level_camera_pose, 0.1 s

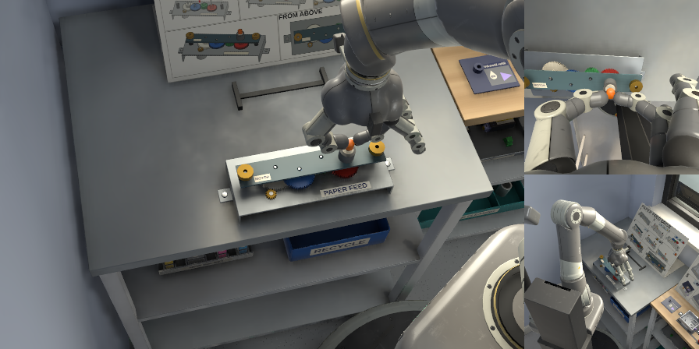R 172 901 560, 3 100 0, 97 -3 23, 7, tips 0 -18 158, 30 101 173, 0 13 160, -30 101 173. Base. Camera 1004, 3 87 49, 100 -4 0
R543725390503600500597497523007t500500500i500500500m500500500r500500500 B500500500

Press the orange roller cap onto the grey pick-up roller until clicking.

R543726390503600500597497523000t500504498m500496497
